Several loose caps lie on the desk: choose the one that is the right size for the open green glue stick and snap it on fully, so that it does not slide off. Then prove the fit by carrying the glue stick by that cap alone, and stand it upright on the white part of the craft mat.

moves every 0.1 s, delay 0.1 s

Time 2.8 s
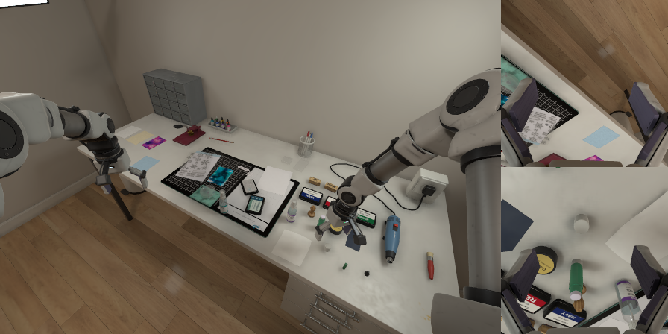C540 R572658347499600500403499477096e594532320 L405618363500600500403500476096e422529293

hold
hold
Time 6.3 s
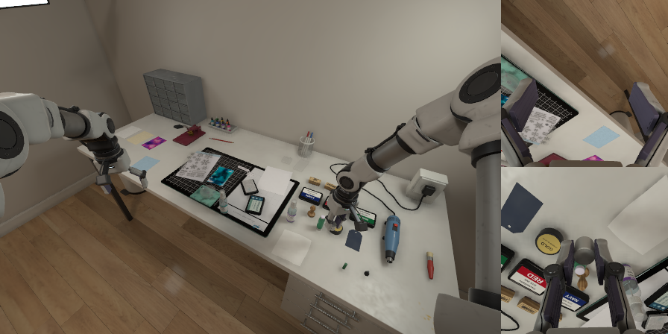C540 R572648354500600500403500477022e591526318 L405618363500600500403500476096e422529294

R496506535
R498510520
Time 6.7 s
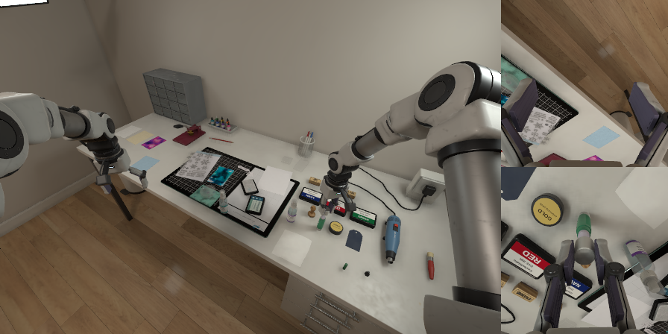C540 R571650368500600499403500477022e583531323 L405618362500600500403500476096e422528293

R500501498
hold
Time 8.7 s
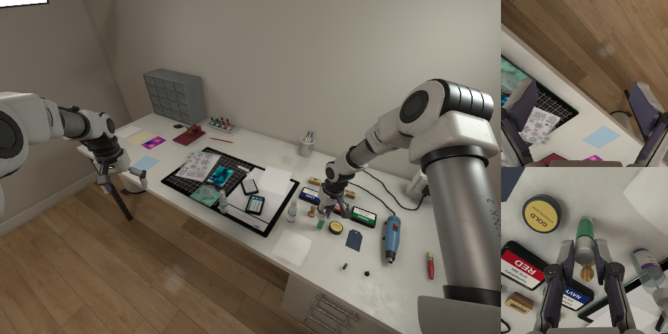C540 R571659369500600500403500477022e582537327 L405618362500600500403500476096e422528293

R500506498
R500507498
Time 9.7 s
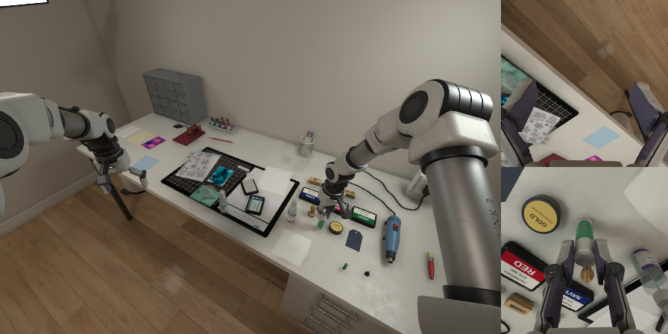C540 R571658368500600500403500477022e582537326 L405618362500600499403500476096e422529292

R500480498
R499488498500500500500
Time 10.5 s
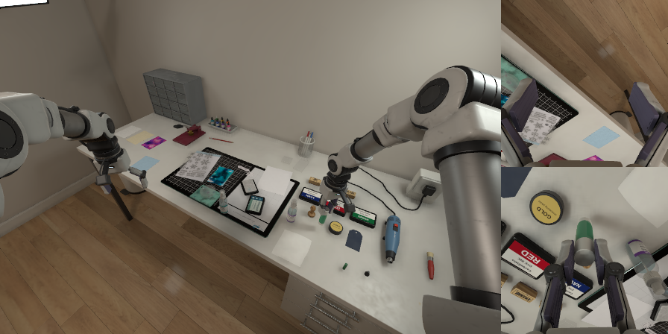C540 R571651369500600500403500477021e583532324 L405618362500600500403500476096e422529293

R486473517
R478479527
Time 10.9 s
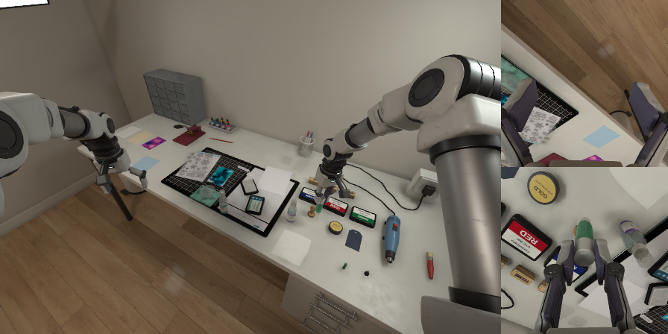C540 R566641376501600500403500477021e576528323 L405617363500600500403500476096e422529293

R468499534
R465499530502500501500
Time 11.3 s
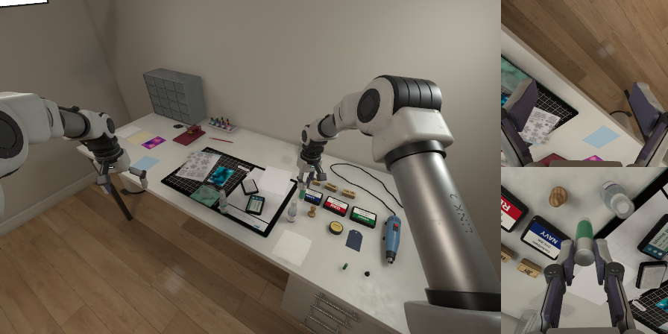C540 R552640391501600499403500477021e561537329 L405618362500600500403500476096e422528292

R457502519
R458508516
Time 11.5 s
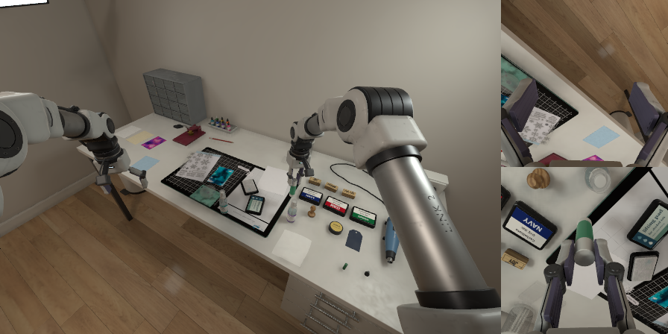C540 R543640396501600500403500477021e553541330 L405618362500600500403500476096e422528293

R467521512
R479533508
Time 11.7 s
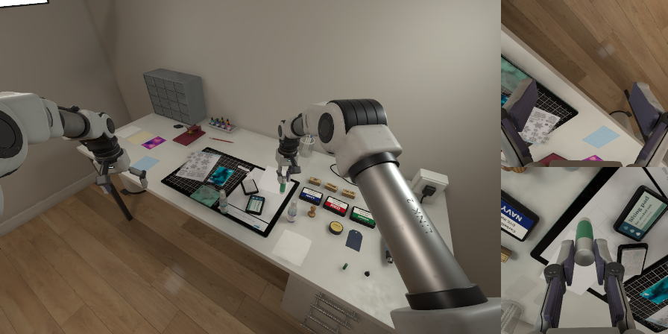C540 R534641400501600500403501476021e547548332 L405618362500600500403500476096e423528293

R491536503
R499532500
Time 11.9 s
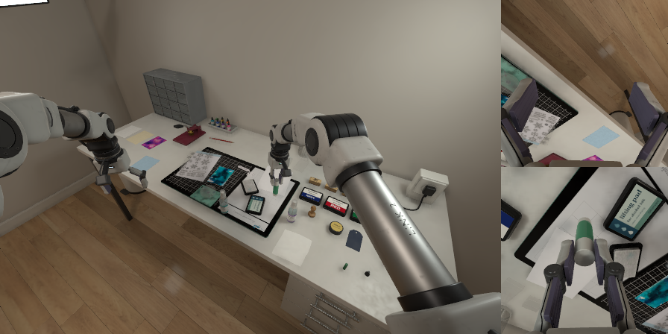C540 R528648402500600500403500476021e543556333 L406618362500600500403500476096e423528293

R502522498
R502512498
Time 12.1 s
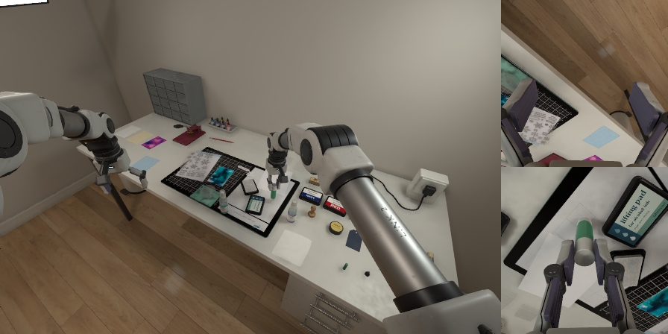C540 R527656402500600500403500476021e542562334 L405618362500600500403500476096e423528292

R501504498501500500500
hold
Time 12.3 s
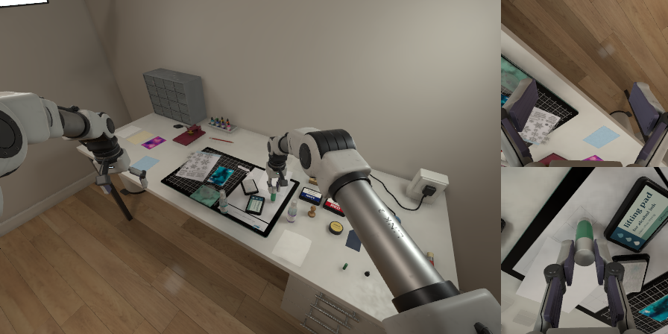C540 R528659402500600501403500477021e542564335 L405618362500600500403500476096e422528292

hold
hold
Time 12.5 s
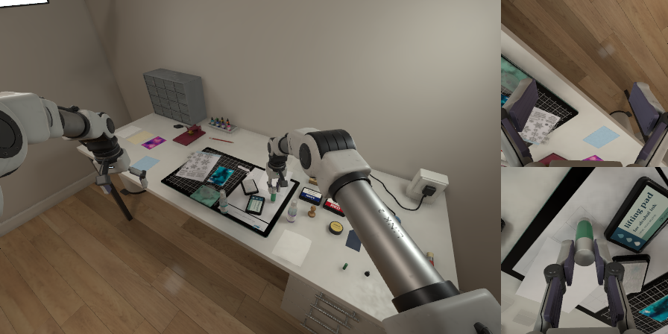C540 R528659402500600501403500476021e543564335 L405618362500600500403500476096e423528293

R500500499500500500528
hold
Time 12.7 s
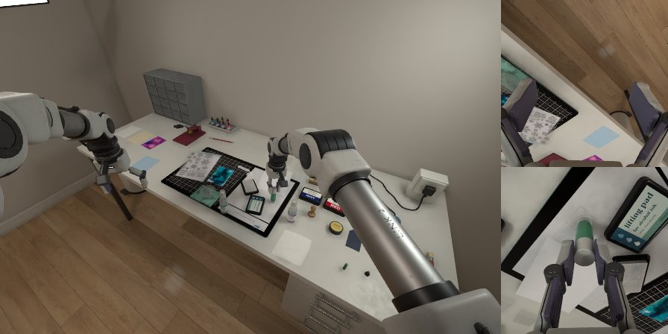C540 R528659402500600501403500476021e543564335 L405618362500600500403500476096e423528293

R501500498
hold
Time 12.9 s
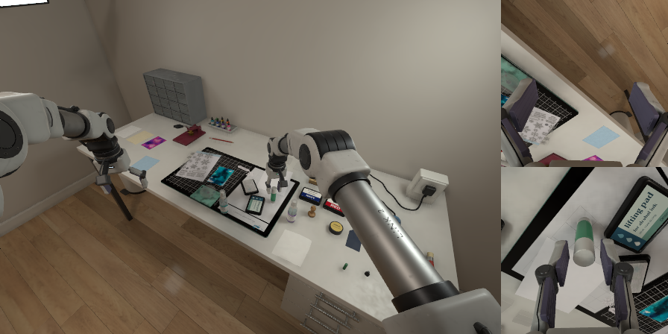C540 R528659403500600501403500476046e542564335 L405618362500600500403500476096e422528293

R501491498
R500478498
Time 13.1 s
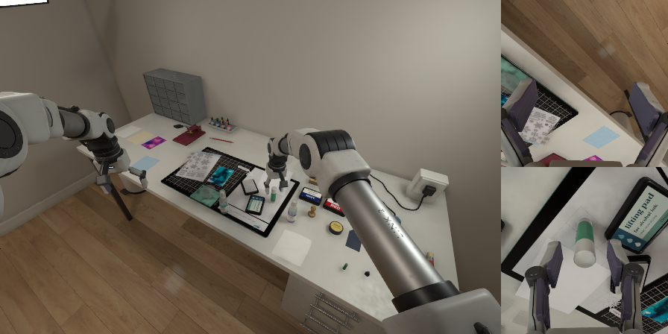C540 R528659402500600501403500476050e543564335 L405618362500600500403500476096e423528293

R500466498
R500459498
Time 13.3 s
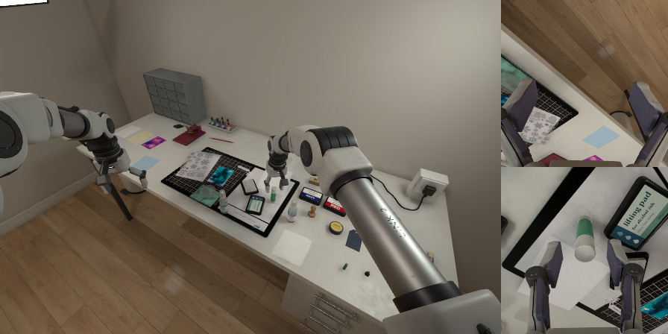C540 R528655402500600501403500476050e543560334 L405618362500600500403500476096e422528292

R500459498
R501466498
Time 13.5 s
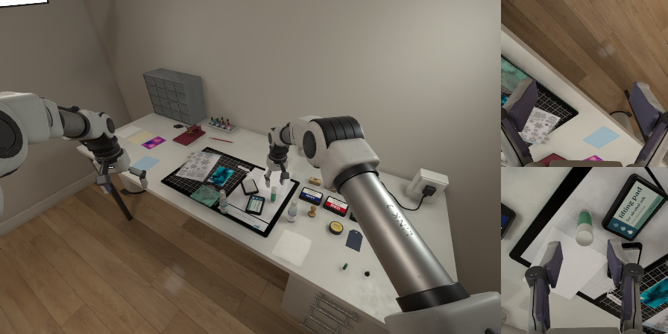C540 R528647402500600501403500476050e543554333 L405618362500600500403500476096e423528293

R501479498
R501491498
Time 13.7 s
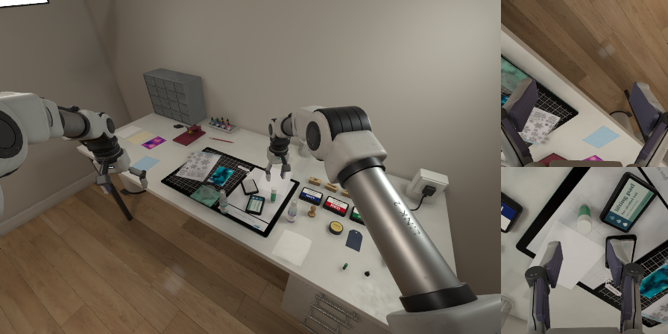C540 R528639402500600502403500476050e543549332 L405618362500600500403500476096e423528293

hold
R500499499
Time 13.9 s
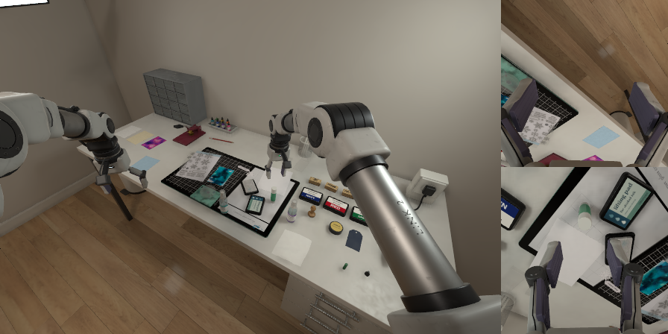C540 R528637402500600501403500476050e544547331 L405618362500600500403500476096e422528293

hold
hold
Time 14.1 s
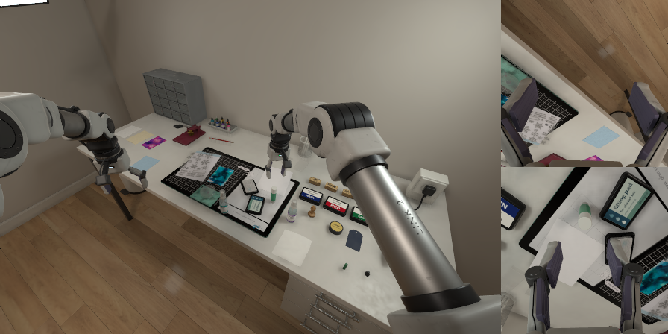C540 R528637402500600501403500476050e544548331 L405618362500600500403500476096e422528293

hold
hold
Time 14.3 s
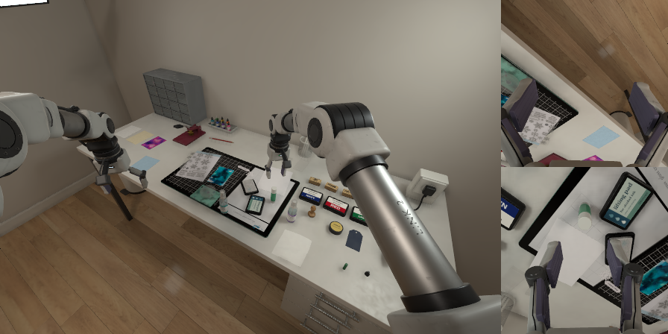C540 R528637402500600501403500476050e544548331 L405618362500600500403500476096e422528293

hold
hold
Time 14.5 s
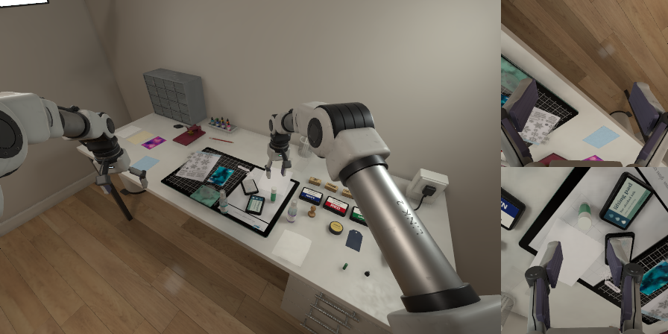C540 R528637402500600501403500476050e544548331 L405618362500600500403500476096e422528293

hold
hold
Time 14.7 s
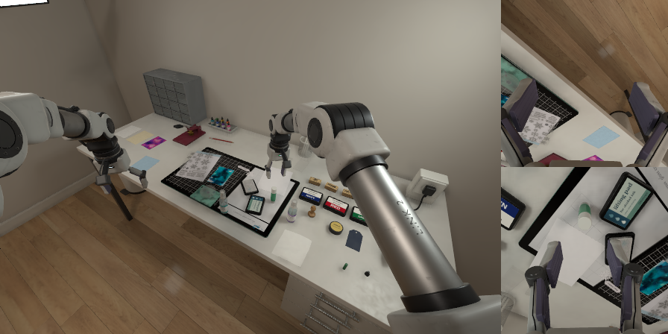C540 R528637402500600501403500476050e544548331 L405618362500600500403500476096e422528293

hold
hold
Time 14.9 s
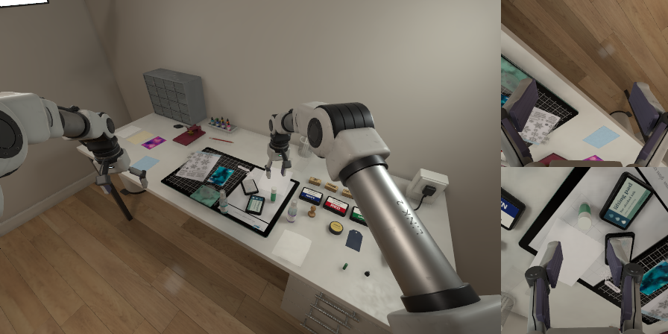C540 R528637402500600501403500476050e544548331 L405618362500600500403500476096e422528293

done
